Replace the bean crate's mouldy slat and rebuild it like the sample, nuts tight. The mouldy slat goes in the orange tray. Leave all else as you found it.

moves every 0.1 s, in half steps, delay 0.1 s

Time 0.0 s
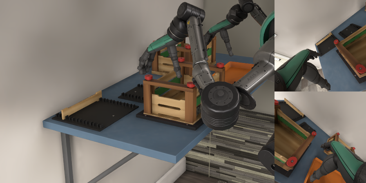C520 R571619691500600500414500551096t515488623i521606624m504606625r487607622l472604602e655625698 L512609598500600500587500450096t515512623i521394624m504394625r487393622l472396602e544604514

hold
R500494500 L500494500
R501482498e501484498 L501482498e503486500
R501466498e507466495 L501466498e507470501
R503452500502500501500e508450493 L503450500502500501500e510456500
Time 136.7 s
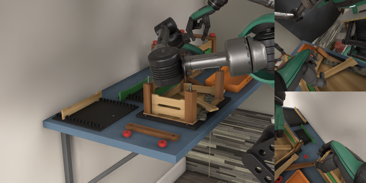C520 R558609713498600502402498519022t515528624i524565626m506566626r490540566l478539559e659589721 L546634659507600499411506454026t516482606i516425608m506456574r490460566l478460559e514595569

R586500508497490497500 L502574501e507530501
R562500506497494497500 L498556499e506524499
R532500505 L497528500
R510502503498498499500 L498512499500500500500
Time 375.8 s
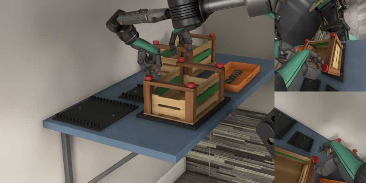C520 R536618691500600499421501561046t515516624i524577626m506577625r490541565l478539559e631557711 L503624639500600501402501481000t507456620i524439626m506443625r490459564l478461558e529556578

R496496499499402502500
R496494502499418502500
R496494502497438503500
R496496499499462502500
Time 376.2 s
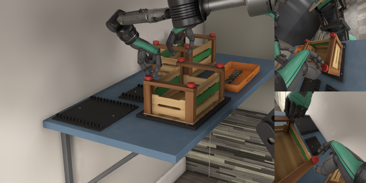C520 R536618691501600500400501500046t515516624i524577626m506577625r490540566l478539559e639552714 L503624639500600501402501481000t507456620i524439626m506443625r490459564l478461558e529556578

hold
R497500497
hold
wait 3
R499500494
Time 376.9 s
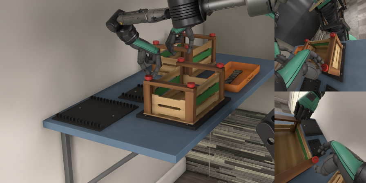C520 R535617692500600500401500489046t515516624i524577626m506577625r490540566l478539559e640551714 L503624639500600501402501481000t507456620i524439626m506443625r490459564l478461558e529556578

hold
R498500496
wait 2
L498508490m500499500r500501501
L503506490497496500500t508515505i500498500m500495501l500500501
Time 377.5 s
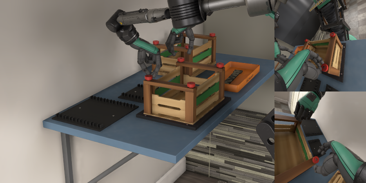C520 R536618691500600500401500489046t515516624i524577626m506577625r490540566l478539559e640552714 L503624639500600501402501481000t507456620i524439626m506443625r490459564l478461558e529556578

L502506488497486500500t508519504i500491500m500489501r500500502e488496470
L498508490499470502500t508520503i500488500m500487500r500500502l500500501
L493510489499436502500t509520503m500490500l501500501
L493510487497404500500t511521504i500495500e476500380
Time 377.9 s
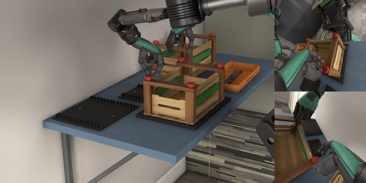C520 R535618691500600500401500489046t515516624i524577626m506577625r490540566l478539559e640552714 L504624639500600501403500475012t507462621i524435626m506435626r490460565l478461559e527556572

L493510484498388499500t513523504e482494370
L497514485500386497500t515522504e493486378
L500516487500396497500t515520503e499478406
L502514494501406498500t512514502e496452441
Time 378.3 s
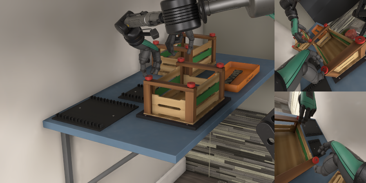C520 R535618691500600500401500489046t515516624i524577626m506577625r490540566l478539559e640552714 L503624639498600499447499415035t513478623i524428625m506428626r490460566l479461559e523553549

L500498503503418500500t497495500e494426472
L503500500503432500500t493489500
L501498498500442500500t492489499
L501500498500446500500
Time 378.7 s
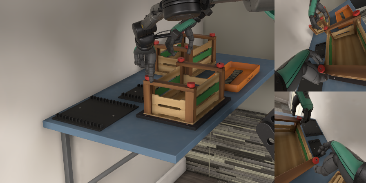C520 R535617691500600500401500489046t515516624i524577626m506577625r490540566l478539559e640551714 L503625638499600500504500400042t519485625i524428625m506428626r490460566l479461559e522542541

L500498500500444500500
L500500500500436500500
L500500500502428501500
L499498502502422501500e499526514
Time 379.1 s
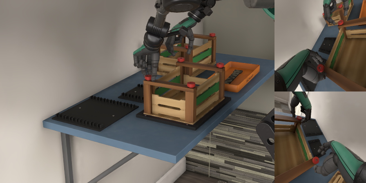C520 R535618691500600500401500489046t515516624i524577626m506577625r490540566l478539559e640551714 L503625638500600499537499407036t515479624i524428625m506428626r490460566l479461559e522538542

L499498502502408501500
L499498502502394501500e498526560
L499500502502386501500e500522580
L500500503500386500500
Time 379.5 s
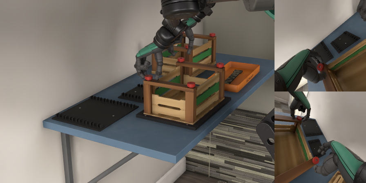C520 R535618691500600500401500489046t515516624i524577626m506577625r490540566l478539559e640551714 L503625638500600500589500454036t515479624i524428625m506428626r490460566l479461559e522544548

L502502501500386500500e511528594
L503500500498386499500
L503500500498386499500
L503500500498386499500e533536583
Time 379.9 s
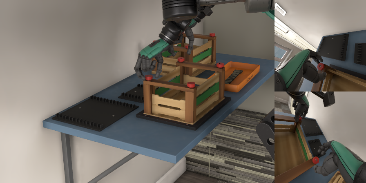C520 R535618691500600500401500489046t515516624i524577626m506577625r490540566l478539559e640552714 L503625638499600501594500534036t515479624i524428625m506428626r490460566l479461559e524549566

L503500500500388497500
L502498501500398497500
L501500498498436499500
L501500498
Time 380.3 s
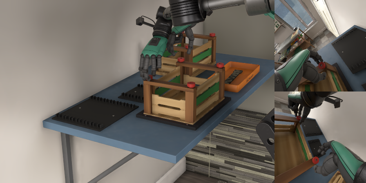C520 R535618691500600500401500489046t515516624i524577626m506577625r490540566l478539559e640551714 L503625638500600500542500591036t515479624i524428625m506428626r490460566l479461559e531556582

hold
L500500500500500500500
hold
hold
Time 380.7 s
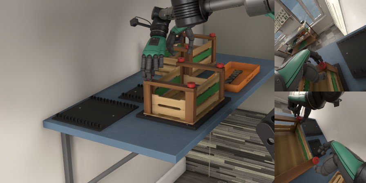C520 R535618691500600500401500489046t515516624i524577626m506577625r490540566l478539559e640551714 L503625638500600500532500595036t515479624i524428626m506428626r490460566l479461559e532557584

hold
hold
L501498498
hold
L500498500
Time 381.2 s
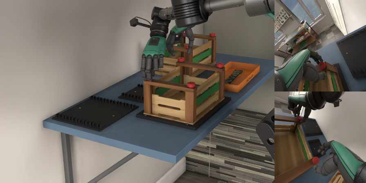C520 R535618691500600500401500489046t515516624i524577626m506577625r490540566l478539559e640551714 L503625638500600500532500595036t515479624i524428626m506428626r490460566l479461559e532557584

hold
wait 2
L495500496t500495500i500506500m500506500
L491500492t500490500i500512500m500512500e495492496
L492500494t500489500
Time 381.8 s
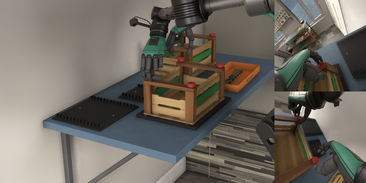C520 R535618691500600500401500489046t515516624i524577626m506577625r490540566l478539559e640551714 L502625638500600500532500595032t515477624i524430626m506431626r490460566l479461559e532557584

L497498497500502500500t500496500m500506500
L500498500502514501500t500495499i499504499m500504498
L499500502502530501500t502480493i498510496m500510495r500500497l500500498
L499500502500546500500t504467486i497517493m499516491
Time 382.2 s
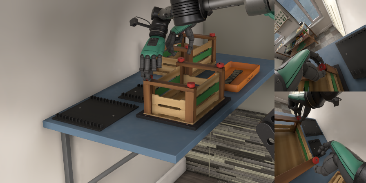C520 R535618691500600500401500489046t515516624i524577626m506577625r490540566l478539559e640552714 L502625637499600500538500592021t515473625i524437626m506437626r490460566l479461559e531556583

L500498500500554500500t504464483i497519492m499517491r500500497l500500497
L500498500500558500500t501472489i497516494m500512494r500500497
L497498500500560500500i497517494m501511495r500500497l501499498e481480459
L497498500500560500500t498470487i497520492m501512494r500500497l501499498
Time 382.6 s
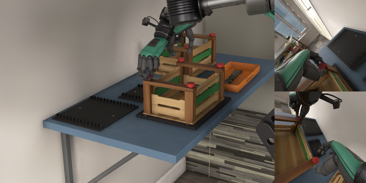C520 R535618691500600500401500489046t515516624i524577626m506577625r490540566l478539559e640552714 L502625637500600500570500571017t520470624i524435626m505440624r490460562l479461556e528554576

L499498502500558500500t496467485i497522492m500512494r500500497l501499498
L497498503500546500500t493468486i497521492l500500498
L497496503502530501500t491470486m500509495r500499497l500500498e492484478
L497496503502522501500t489471487m501508496l500500498
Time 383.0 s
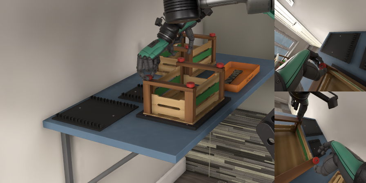C520 R535618691500600500401500489046t515516624i524577626m506577625r490540566l478539559e640552714 L502626637500600500591500542014t525468623i524436626m505443623r490460559l479460554e524551568

L497498503500522500500t488472488i497520493
L497496503500522500500t487473488m501507497r499499498l500499499
L497496503500522500500t486474489i497519493m501506497l500499499
L500500500500498500500t485475489i498519493m501505497r499499499
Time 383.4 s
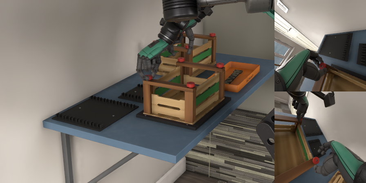C520 R535618691500600500401500489046t515516624i524577626m506577625r490540566l478539559e640552714 L502625637500600500596500530014t524468623i523435626m505443624r490459557l479459552e523549564

Lt484475489r500498499
hold
L499500502t486475489
hold
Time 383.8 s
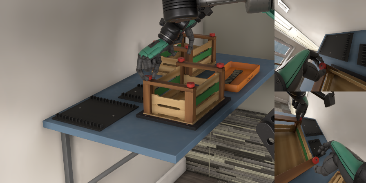C520 R535618691500600500401500489046t515516624i524577626m506577625r490540566l478539559e640551714 L502626637500600500595500531016t519469624i525435626m505441624r490457556l478458551e523549564

R500498500t500498501i500502500m501503501 Lt493480492i497515495m500506497
R500486500t500493501i500507500m501507501 L500498500t496492498i499506499m500502499
R502472501m500507500 L500496500t501500500i500499500m500499500
R515460510 Lt500501500i500499500
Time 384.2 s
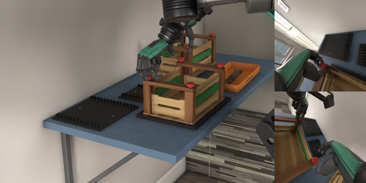C520 R535616691500600500401500489054t515512625i524581626m507581626r490540566l478539559e640551714 L502625637500600500595500531017t519470624i525435626m505441624r490457556l478459551e524549565

R533458519 Lt499501500i500498500m500498500
R549466529 Lt499502500i500498500m500497500
R558478534 L499496502t498504499i500495499m500493500r500501501l500500501
R552486531 L500480500t497511500i499491500m501485501r500502504l500500503
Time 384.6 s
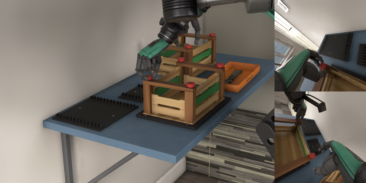C520 R543608695500600500401500489060t515509625i524584626m506584625r490540566l478539560e647548716 L502625637500600500595500531023t519473624i525432626m505438624r490457556l478459551e523549564

R538492523 L501462498500504500500t497514500i499487499m502478500r500501503l500501503
R520496511 L500456487500524500500t497515501i499487500m501482501r500502506l501502505
R506498502 L496458473500550500500m501490500r500501504l500501503e490464430
L493466464500570500500t499505500l500500503e493460404
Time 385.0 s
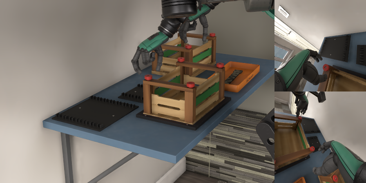C520 R550607700500600500401500489060t515509625i524584626m506584625r490540566l478539559e656547716 L502618635500600500598500519056t516488624i524418625m506417625r490459561l479460556e522546561

L496472461500578500500r500500502l500500502e500466395
L497478459498580499500r500500502
L497478462498580499500r500500502
L496478463500578500500r500500502l500500501
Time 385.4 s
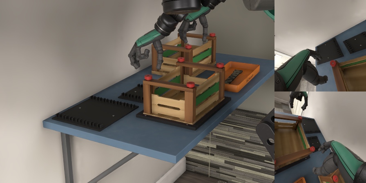C520 R550607699500600500401500489060t515509625i524584626m506584625r490540566l478539559e656547716 L501612627500600499593500464060t515491624i524416626m507415625r490460564l478460558e522539539

L495480465500574500500
L495484471501558498500e522484441
L498488480501542498500l501501501e516490464
L500494490500522500500e508498483
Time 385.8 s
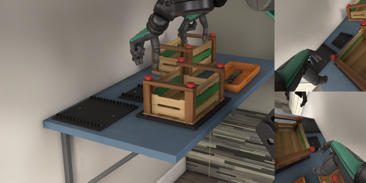C520 R550607699500600500401500489060t515509625i524584626m506584625r490540566l478539559e656547716 L501608621500600500566500425060t515491624i524416626m507415625r490460566l478460559e527537522

L500496497500508500500e503498493
hold
hold
hold
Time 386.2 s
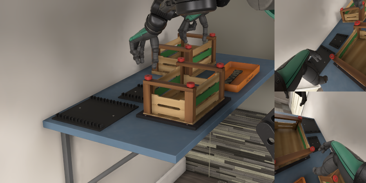C520 R550607699500600500401500489060t515509625i524584626m506584625r490540566l478539559e656546716 L501608620500600500561500421060t515491624i524416626m507415625r490460566l479461560e528536520

hold
R502498501
R503498503 L500500500
hold
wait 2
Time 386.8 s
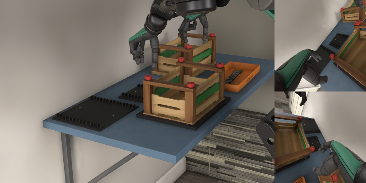C520 R550607700500600500401500489060t515509625i524584626m506584625r490540566l478539560e657546716 L500608620500600500561500421060t515491624i524416626m507415625r490460566l479461560e528536520

hold
hold
hold
hold
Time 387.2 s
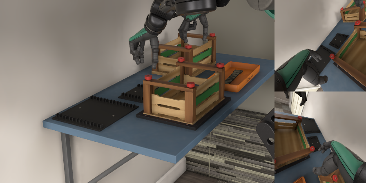C520 R550607700500600500401500489060t515509625i524584626m506584625r490540566l478539559e656546716 L500608620500600500561500421060t515491624i524416626m507415625r490460566l479461560e528536520

hold
hold
hold
hold
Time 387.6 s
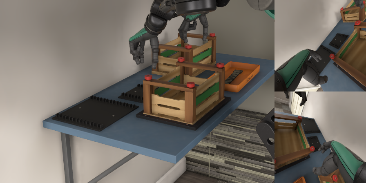C520 R550607700500600500401500489060t515509625i524584626m506584625r490540566l478539559e656546716 L500608620500600500561500421060t515491624i524416626m507415625r490460566l479461560e528536520

done
